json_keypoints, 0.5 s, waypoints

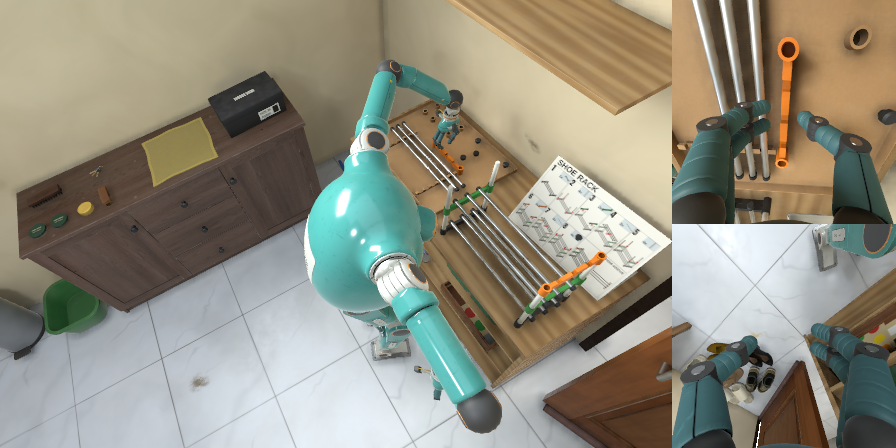R 124 -393 636, -1 2 -100, 34 94 2, 59, tips 0 -39 145, 12 37 146, -12 37 146. L 406 518 804, -5 -1 -100, 95 30 -5, 29, tips 0 24 146, 12 -23 147, -12 -23 146. Base. Camera -58 -638 2115, -4 55 -84, 98 -14 -14
{"right": {"points": [124.8, -395.3, 755.9, 110.3, -429.8, 635.2, 137.3, -355.5, 636.6], "thumb": [0.0, -38.7, 145.3], "index": [11.5, 37.5, 146.3], "middle": [-11.5, 37.5, 146.3]}, "left": {"points": [411.6, 519.6, 924.1, 429.0, 525.7, 803.0, 382.2, 510.8, 805.5], "thumb": [0.0, 23.6, 145.8], "index": [11.5, -22.6, 147.0], "middle": [-11.5, -22.8, 146.2]}, "base": [0.0, 0.0, 0.000]}

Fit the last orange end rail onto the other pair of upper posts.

{"right": {"points": [124.6, -395.4, 756.2, 110.0, -430.0, 635.4, 137.1, -355.1, 636.9], "thumb": [0.0, -39.0, 145.3], "index": [11.5, 37.8, 146.3], "middle": [-11.5, 37.8, 146.3]}, "left": {"points": [411.8, 519.5, 897.5, 425.8, 523.3, 776.5, 385.2, 510.1, 778.9], "thumb": [0.0, 19.6, 144.8], "index": [11.5, -18.6, 146.0], "middle": [-11.5, -20.8, 146.2]}, "base": [0.0, -0.1, 0.000]}
